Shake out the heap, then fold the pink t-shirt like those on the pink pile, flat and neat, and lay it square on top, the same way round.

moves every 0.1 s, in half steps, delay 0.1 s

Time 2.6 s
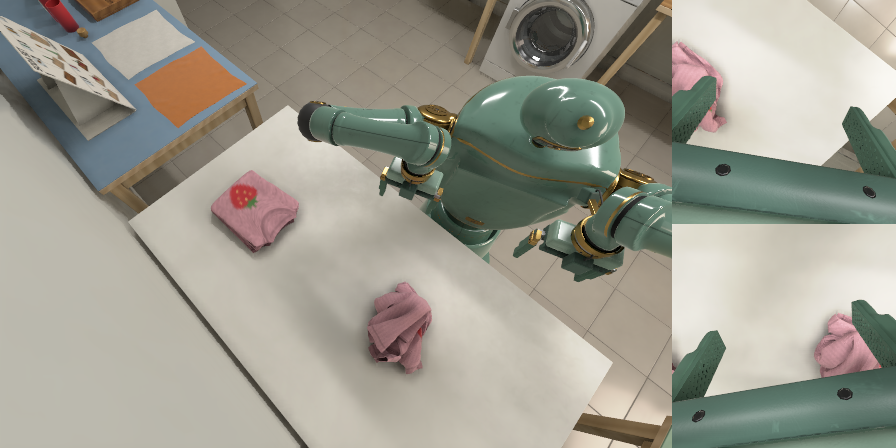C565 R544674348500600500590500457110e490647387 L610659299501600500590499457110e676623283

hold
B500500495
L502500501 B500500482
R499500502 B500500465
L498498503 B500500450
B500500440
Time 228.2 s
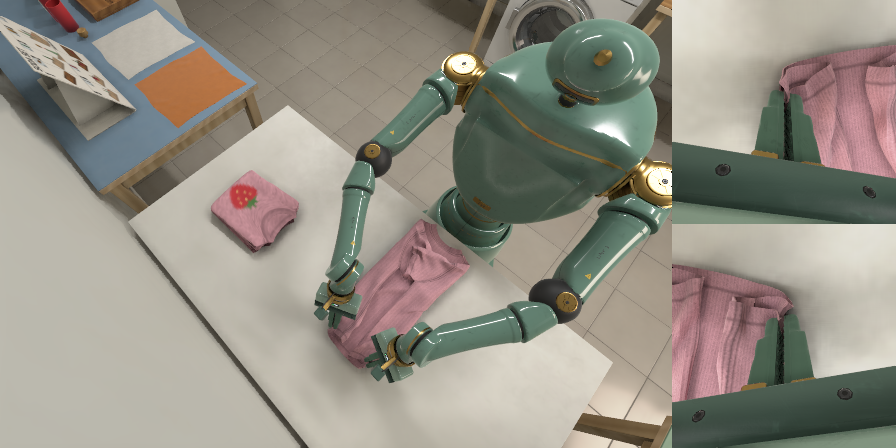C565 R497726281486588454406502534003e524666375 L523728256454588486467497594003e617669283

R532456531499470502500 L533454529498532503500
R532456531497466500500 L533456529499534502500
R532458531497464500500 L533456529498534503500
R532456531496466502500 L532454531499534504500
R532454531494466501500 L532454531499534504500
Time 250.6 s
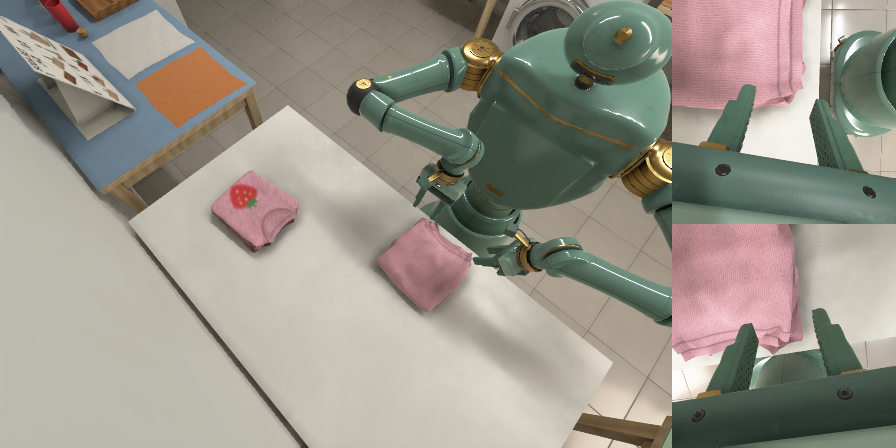C565 R562699353478595477430501572048e520655414 L601710323463587533582513556048e686658273

R504504505500536497500e504492485 L499500504501496498500
R505504504499536494496e506488485 L500500503500496500496
R506504505499536494500 L500502503500496500500
R506506505501536496500e504496485 L500502503501494498500
R506508505501536496500e505498484 L499502502501494498500
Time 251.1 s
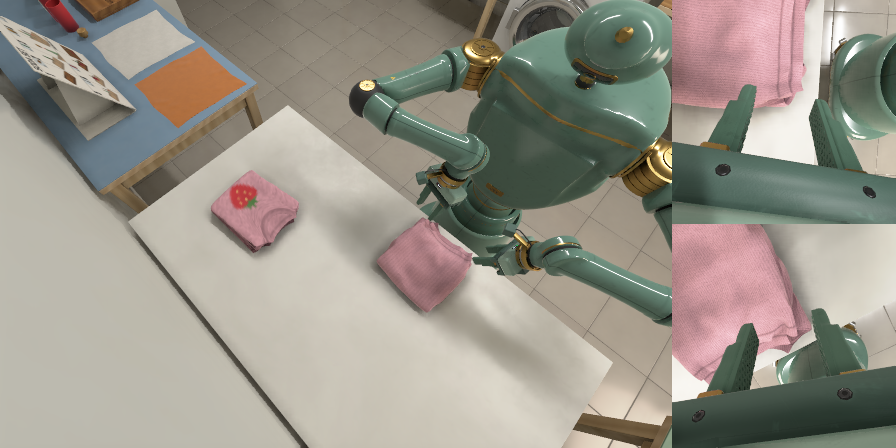C565 R563701355475596486462504592047e522652409 L601711323463587532579512560047e685659273

R505508504500536497500e505498486 L499502502
R506508505498536496500e506496489 L499502504500496500500
R508510506499536494500 L499504504500494497503
R508510503501536496500 L499504504
R508512503501534496503e504508488 L498504503500496500495
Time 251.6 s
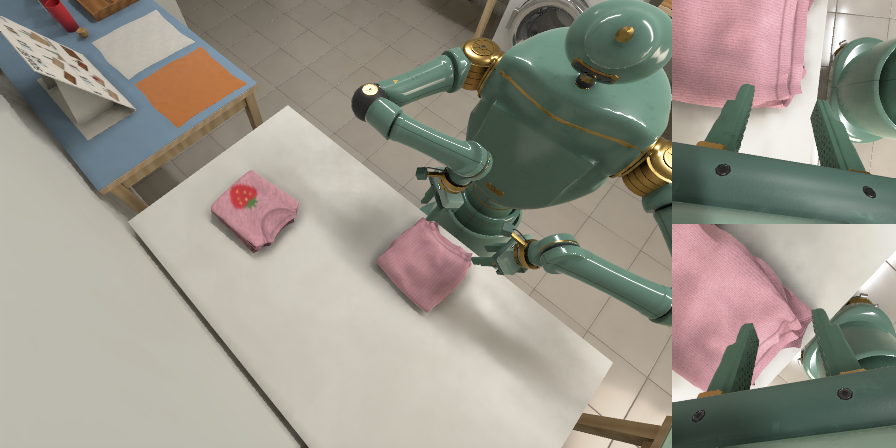C565 R564703356476597493492505600047e523652406 L601712324463588530577511563050e685659273

R509512504499534494500e504508491 L498504506500494500500
R509512504498536496495e503508492 L498504506501494498500
R509514504498536496500e507506490 L498504506501496498500
R509516504501536496500e506512492 L499506504500496500500
R509516504501536496500e504520495 L498506506500496500500
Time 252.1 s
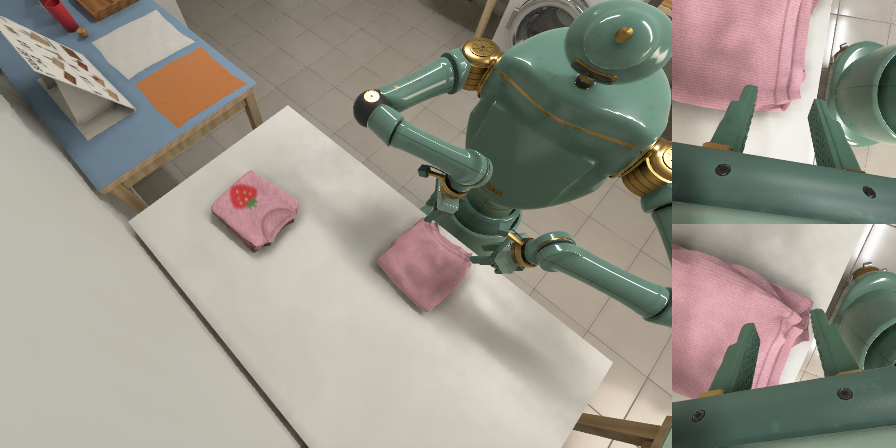C565 R566707356478598500526506596045e524654403 L600713325462588529574510567045e683660273

R509518504499536494500e502520497 L498508506501496498500
R509518504499536494500 L496508505501496498500
R509522504500536497500 L497510508501496498500
R509536502499534502500e506520492 L494526511500496500500
R509550504498532506500e510520487 L493544512
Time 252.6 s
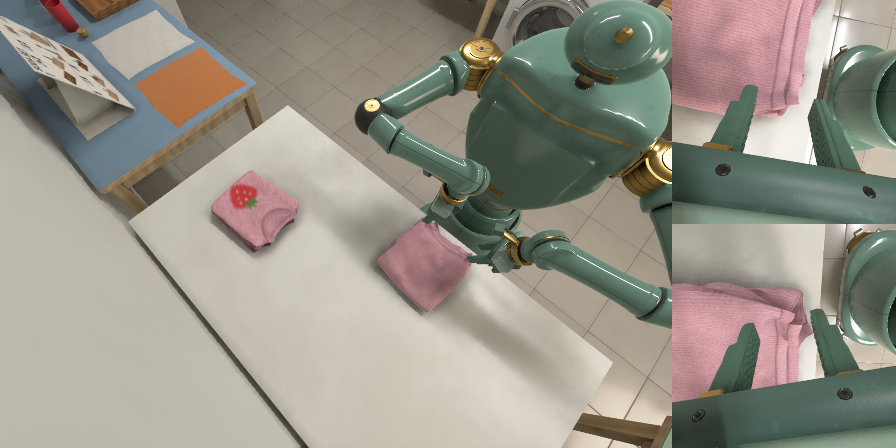C565 R569714357482598507559505580045e526661402 L599717327462588528571508570045e680663274

R508552503497526508500 L494548511
R506544502498520506500 L494542508
R503526502499510504500 L498524506
R502508501
hold
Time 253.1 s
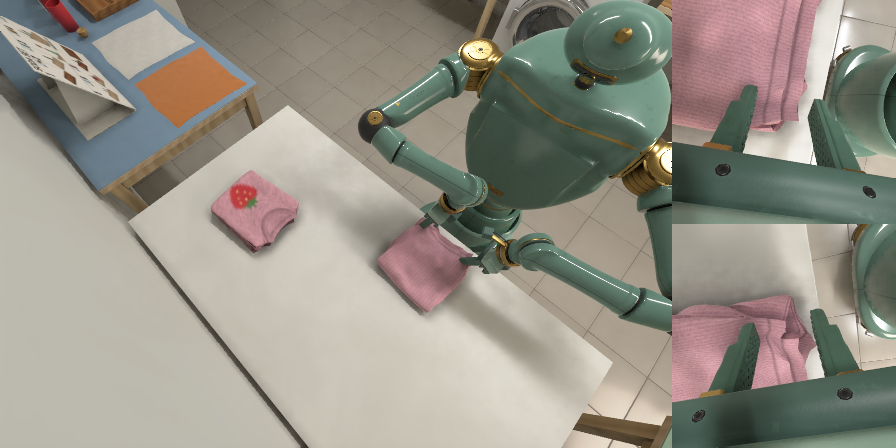C565 R570724358479597509571509570045e528666400 L598726329462588528571509570045e678668275

hold
hold
R500502500 L500502500
R500506500 L500506500
R501510498 L499508502
R503512500 L499510502
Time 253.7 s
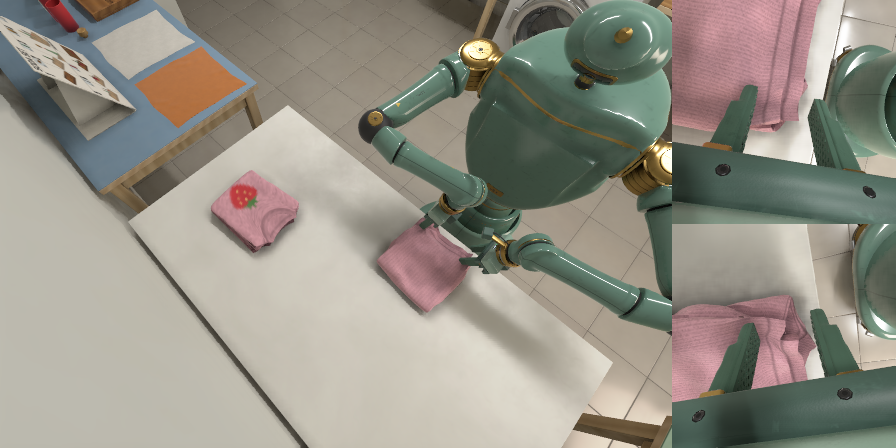C565 R570725358479597509570509570045e528667400 L598727329462588528571509570045e678668275

R503512500 L500512500
R503512500498500499500 L500512500
R501510498 L500508500
R500506500 L500506500
hold
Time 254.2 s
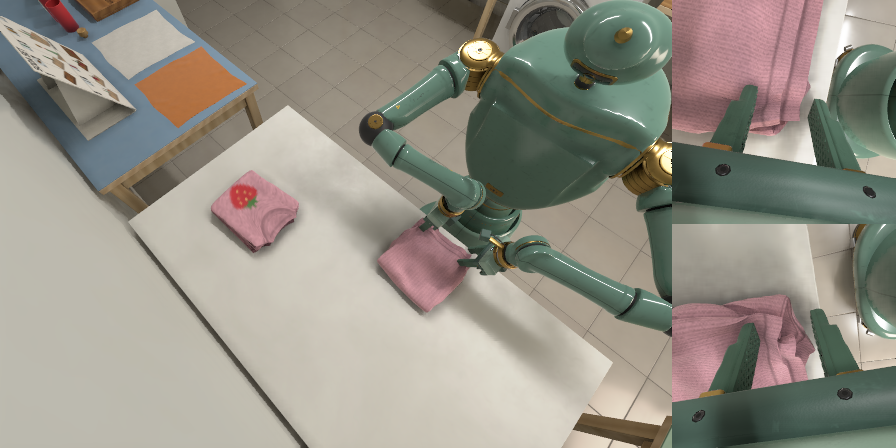C565 R570728357479598508571509570045e528669400 L597730329462588528571509570045e678670275

R502500501
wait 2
R500500500
R500502500 L500502500
L499504502
R502502501 L500504503
L502504501
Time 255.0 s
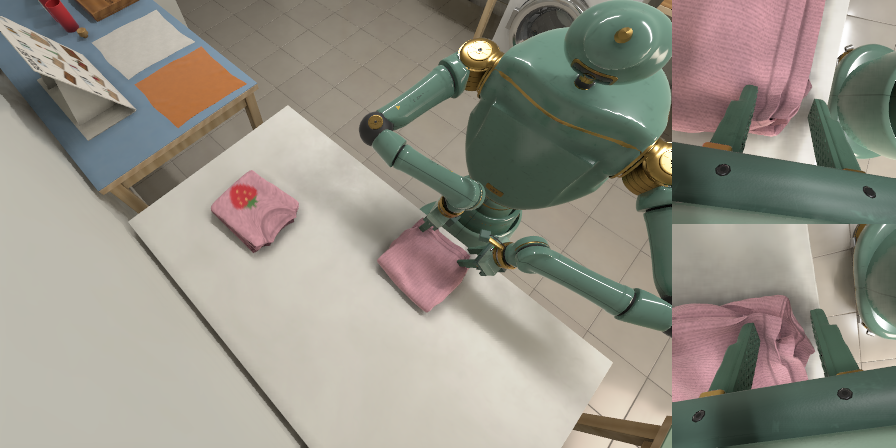C565 R570729357479598508570509570045e529669400 L597731329462588528571509570045e678670275

hold
R500502500 L500502500
hold
L500504503
R502502501
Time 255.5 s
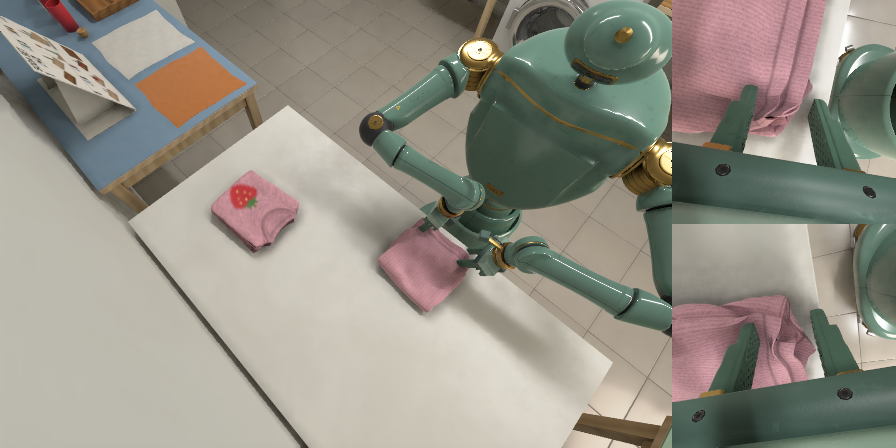C565 R570729357479597508570509570045e529670400 L597731329461588528571509570045e678671275

hold
R500502500
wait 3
L500504500
R500502500
R500504500
hold
L500506503
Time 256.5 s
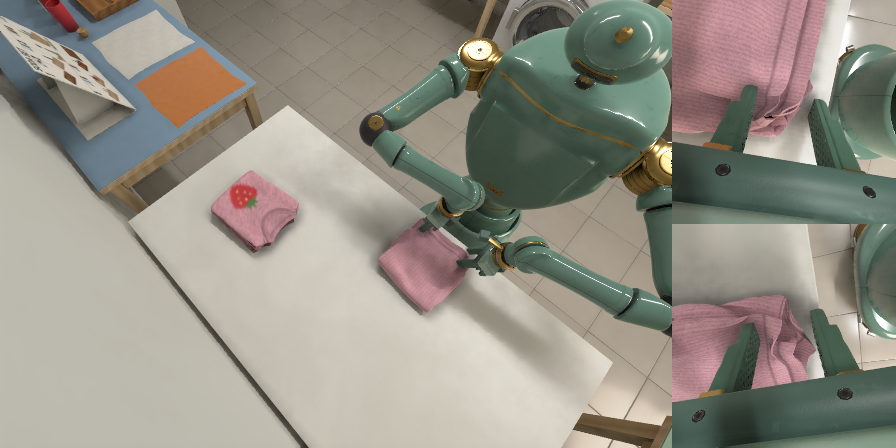C565 R570730357479597508570509570045e529670400 L597731329461588528571509570045e678671275

R500502500501500498493 L502506501501500498493
L500504500
R498502499501500498489 L498504499501500498489
R497504498 L498504499
R497504498500500500490 L498506499501500498490
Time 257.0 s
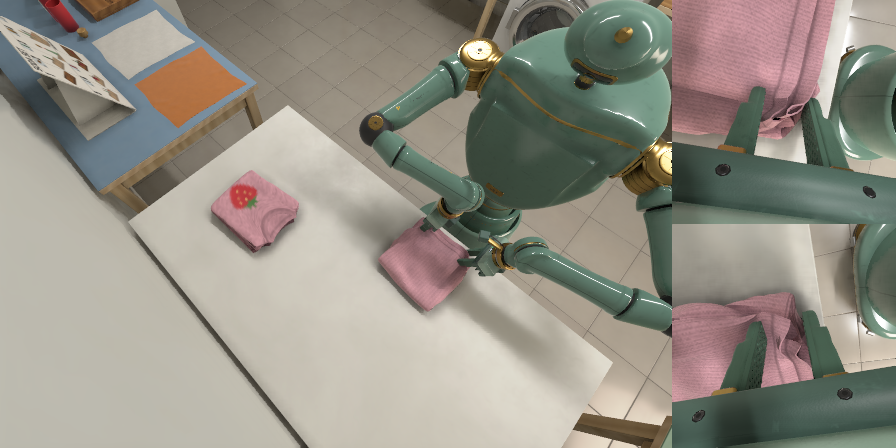C565 R570730357480598508570509570032e529670400 L597731328461588528571509570033e678671275

R497504498500500500490 L497506498501500498490
R497504498503500500495 L497504498500500497495
R495504496 L497504498
R495504496500500500491 L497506498501500498492
R495504496 L496506495
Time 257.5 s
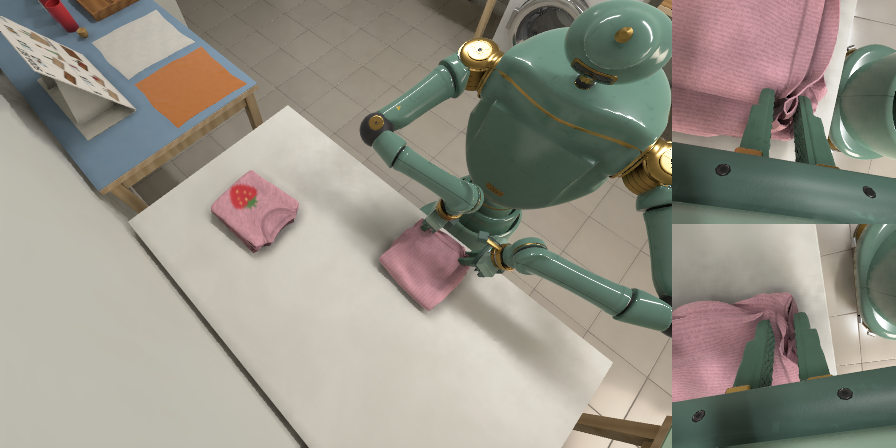C565 R569729356480598509571508570011e529670399 L596731328461588528571509570011e677670275

R495504496500500500497 L498506496501500498496
R495504496 L496504495
R495504496 L496506495
R494504495 L495506496
L495504496
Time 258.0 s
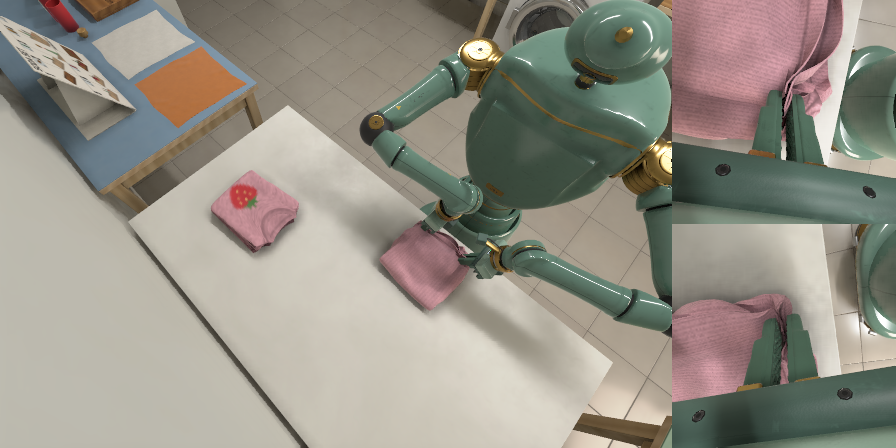C565 R569729355480598508570509570008e529670400 L595731327461588528571509570006e677670275

hold
R496504499 L500504497498498499490
hold
hold
hold
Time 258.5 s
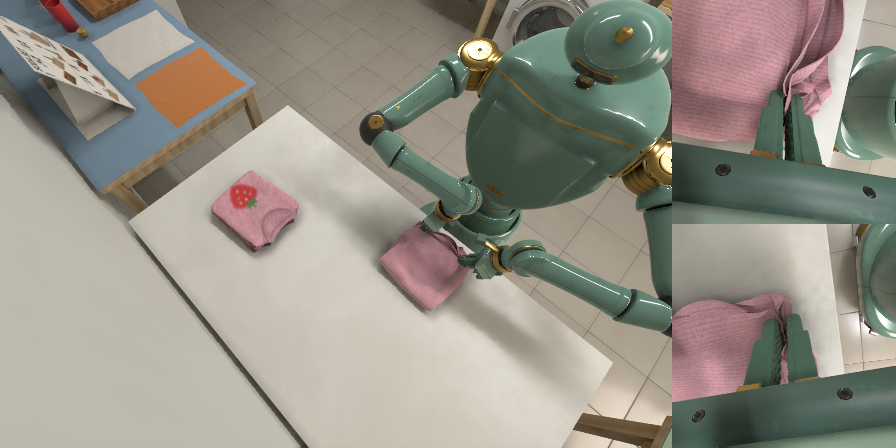C565 R568729355480598508570509570007e529670400 L595731326461588528571509570004e677670275

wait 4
L502504501499500494515
L506502505501500488520
L507500508504500488500
L508500509508502489512
L510500510507502490500
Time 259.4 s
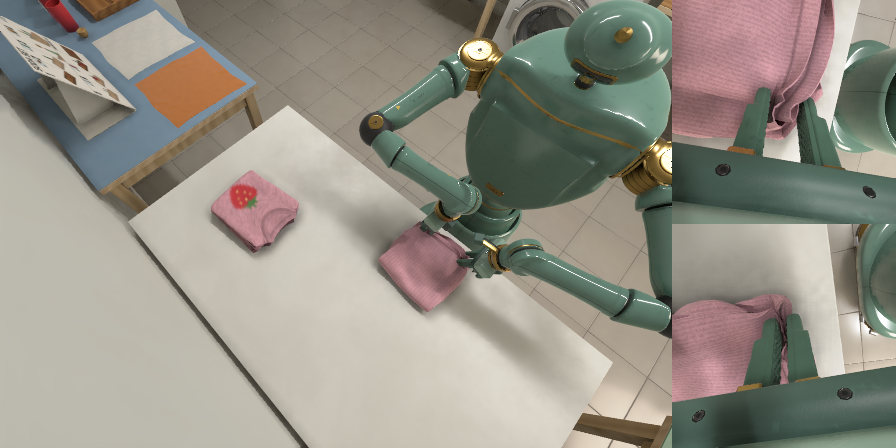C565 R568729354480598508570509570007e529670400 L596731327467590530571503570036e675669275

L510502510504500495505
L508504509496500502500
L506506505490500510500
L505506504488500513500
L503506502486500515500
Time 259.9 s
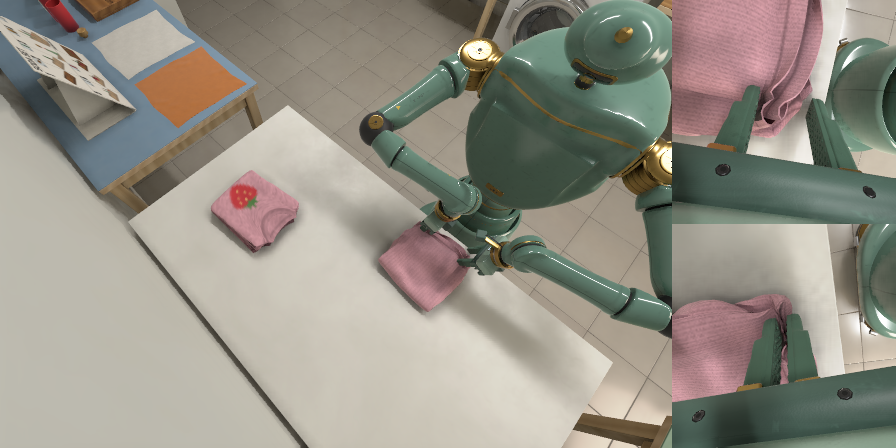C565 R568729354480598508570509570007e529670400 L598731329464590526571508570041e676670275

L502506501489500512500
L502504501491500508500
hold
hold
L500506500
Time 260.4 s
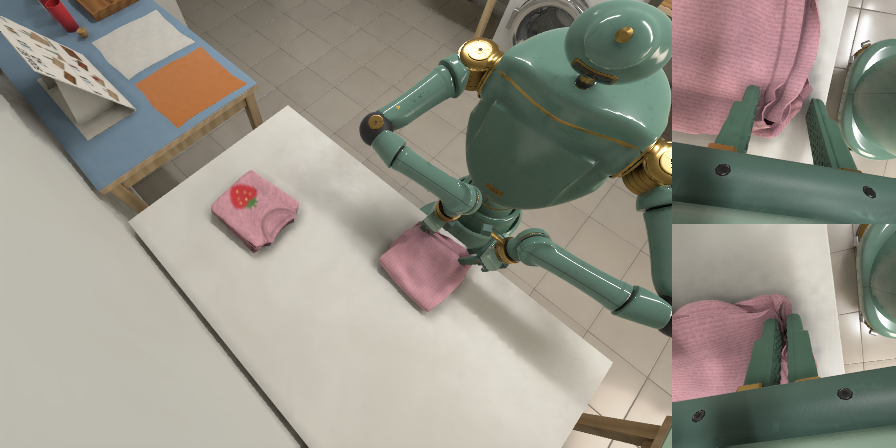C565 R568729355480598508570509570007e529670400 L598731329458588520570518569041e678671276

hold
hold
hold
hold
L500504500
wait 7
L498504499497498500494
L497504498496498502500
L495502496496498505493
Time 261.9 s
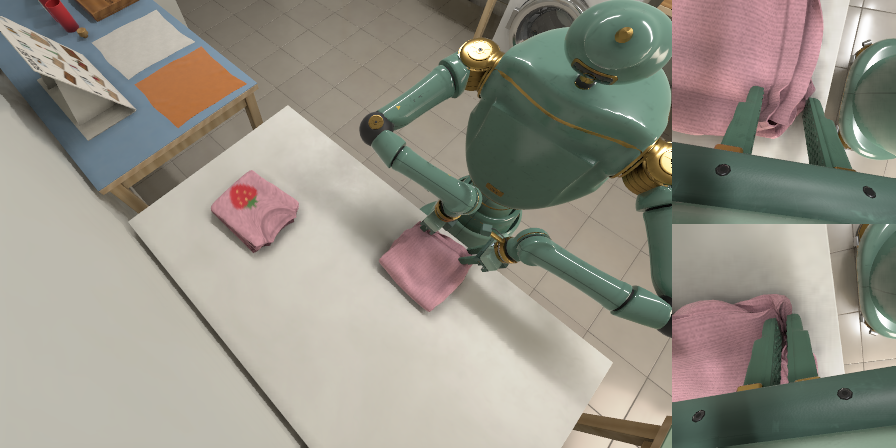C565 R568729355480598508570509570007e529670400 L598731329457588519570519569036e677671276

L494504495496500505500
L496502495494500505492
L495504494492500507500
L494504495492500507494
L496504495492500507500
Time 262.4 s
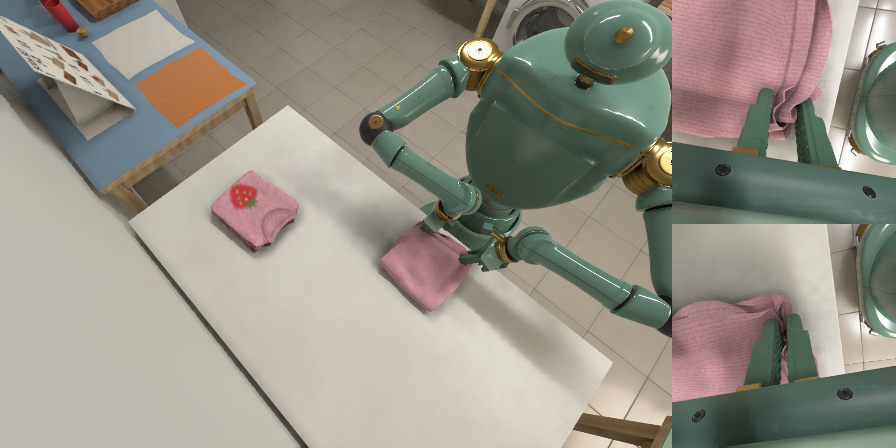C565 R568729355480598508570509570007e529670400 L597731328453587515569526568015e678672276

L496504495494500505494
L496504495495498504500
L495504496498498503497
L495504496499500502500
L498504496
